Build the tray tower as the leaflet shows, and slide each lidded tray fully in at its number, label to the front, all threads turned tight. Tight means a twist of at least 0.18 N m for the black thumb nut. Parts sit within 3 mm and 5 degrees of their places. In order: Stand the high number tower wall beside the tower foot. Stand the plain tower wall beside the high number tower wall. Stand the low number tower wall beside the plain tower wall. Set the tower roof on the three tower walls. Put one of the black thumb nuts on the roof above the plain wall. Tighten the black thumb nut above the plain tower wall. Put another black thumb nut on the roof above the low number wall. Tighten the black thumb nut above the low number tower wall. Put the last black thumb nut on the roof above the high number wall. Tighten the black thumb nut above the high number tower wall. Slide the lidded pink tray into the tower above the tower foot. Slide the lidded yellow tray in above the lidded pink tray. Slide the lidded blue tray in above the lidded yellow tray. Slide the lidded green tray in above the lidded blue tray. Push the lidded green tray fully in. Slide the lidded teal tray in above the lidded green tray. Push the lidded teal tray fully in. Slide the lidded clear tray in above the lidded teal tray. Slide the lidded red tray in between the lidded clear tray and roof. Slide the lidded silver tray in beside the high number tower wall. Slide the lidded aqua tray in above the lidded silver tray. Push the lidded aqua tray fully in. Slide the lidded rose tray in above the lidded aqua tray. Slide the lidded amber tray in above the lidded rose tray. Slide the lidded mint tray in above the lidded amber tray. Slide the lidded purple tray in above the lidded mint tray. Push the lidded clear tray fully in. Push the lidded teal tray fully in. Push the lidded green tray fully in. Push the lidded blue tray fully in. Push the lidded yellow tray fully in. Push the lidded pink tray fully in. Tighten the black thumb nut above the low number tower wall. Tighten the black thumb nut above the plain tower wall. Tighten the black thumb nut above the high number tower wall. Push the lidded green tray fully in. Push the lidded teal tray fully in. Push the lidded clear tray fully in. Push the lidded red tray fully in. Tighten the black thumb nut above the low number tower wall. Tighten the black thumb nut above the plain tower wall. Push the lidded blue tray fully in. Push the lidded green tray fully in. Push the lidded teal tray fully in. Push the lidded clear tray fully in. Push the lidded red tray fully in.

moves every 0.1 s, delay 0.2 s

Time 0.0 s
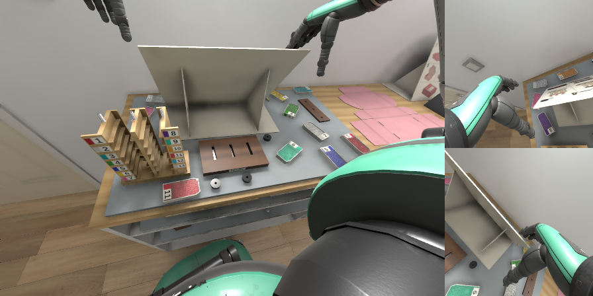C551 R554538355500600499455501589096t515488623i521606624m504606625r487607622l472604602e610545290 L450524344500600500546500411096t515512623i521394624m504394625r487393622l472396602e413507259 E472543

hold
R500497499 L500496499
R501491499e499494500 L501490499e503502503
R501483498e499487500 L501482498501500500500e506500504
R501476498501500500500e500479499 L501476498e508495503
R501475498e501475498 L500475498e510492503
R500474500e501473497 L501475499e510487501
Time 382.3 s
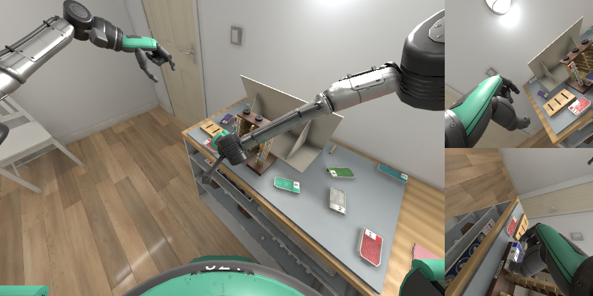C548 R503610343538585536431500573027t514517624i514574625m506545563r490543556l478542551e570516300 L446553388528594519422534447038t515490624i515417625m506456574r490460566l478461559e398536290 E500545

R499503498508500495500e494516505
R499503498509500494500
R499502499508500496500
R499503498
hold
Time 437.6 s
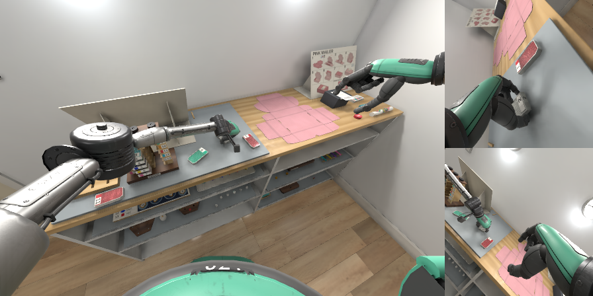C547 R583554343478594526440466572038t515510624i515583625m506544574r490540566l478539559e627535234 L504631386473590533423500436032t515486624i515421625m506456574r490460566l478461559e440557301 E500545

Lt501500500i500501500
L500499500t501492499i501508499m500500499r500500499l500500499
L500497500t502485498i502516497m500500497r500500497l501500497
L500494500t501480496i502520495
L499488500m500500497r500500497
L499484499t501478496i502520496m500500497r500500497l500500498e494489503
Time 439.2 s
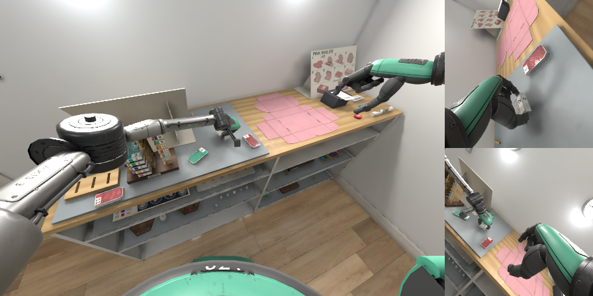C547 R583554343478594526440466572038t515510624i515583625m506544574r490540566l478539559e627535234 L504623386473590533423500436027t515483624i515425625m506456564r491459558l479459552e437553303 E500545

L478489471498501499500r500498499l500500499
L472487464497501499500
L469486460497502499500e452487486
L468485458496503499500
L468485458494503499500
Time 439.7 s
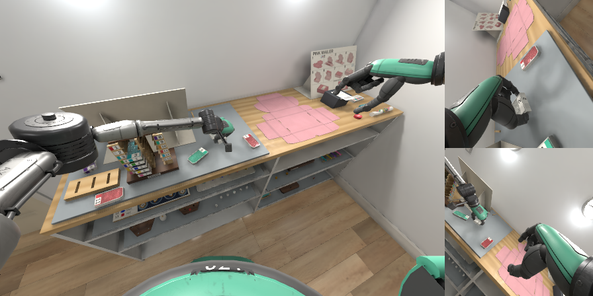C547 R583554343478594526440466572038t515510624i515583625m506544574r490540566l478539559e627535234 L495619373475591532422500438027t515483624i515425625m506455563r490457556l478458551e420550300 E500545

L468484458492503498500
L469484458491504497500
L468484458491505497500
L469485460490506498500e466484468
L471486463490506498500e472485469
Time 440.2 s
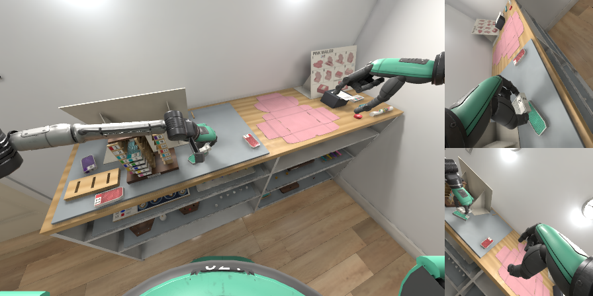C547 R583554343478594526440466572038t515510624i515583625m506544574r490540566l478539559e627535234 L478610351480595524418497443027t515483624i515425625m506455563r490457556l478458551e396543287 E500545

L476488468490505498500
L482492476492504498500
L489494486495503499500
L494497494497501500500
hold
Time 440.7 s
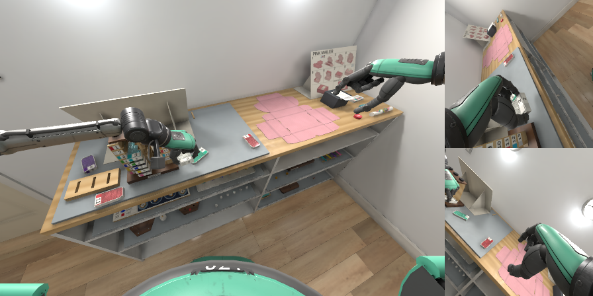C547 R584554343478594526440466572038t515510624i515583625m506544574r490540566l478539559e627535234 L465604332486598511413493451027t515483624i515425625m506455563r490457556l478458551e381537271 E500545

L500500500499500500500
hold
hold
L500494500
L500486500
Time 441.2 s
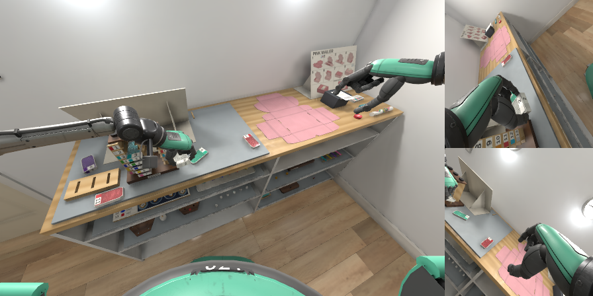C547 R583554343478594526440466572038t515510624i515583625m506544574r490540566l478539559e627535234 L463603331486599509412492453027t515483624i515425625m506455563r490457556l478458551e380537270 E500545

L500474499
L499462499
L498454499
L495450498501500501500
L489451494503501501500e493484487
